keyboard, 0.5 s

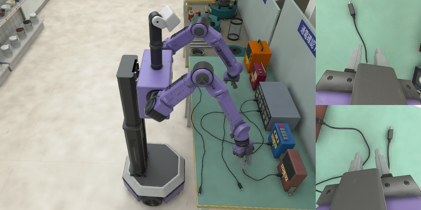R 416 1131 678, 23 88 -42, -87 -1 -50, 32. L 453 1130 1309, 6 91 41, 99 0 -14, 32. Base. Camera 1204, -2 71 70, 100 2 0

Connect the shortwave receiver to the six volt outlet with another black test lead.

R> a32 f8 s39 k1 e10 l1 L> a30 f7 w65 q18
